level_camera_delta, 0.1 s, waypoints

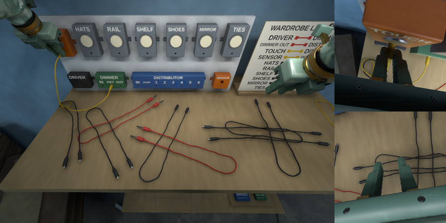R 313 261 350, -1 86 51, 100 1 0, 26. L -410 247 563, -1 87 49, 100 1 0, 10. Base. Head 0 45. Camera 469, 0 71 71, 100 0 0

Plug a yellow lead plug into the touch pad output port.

R500501501500499500500 L501500504502500500490 B500500500
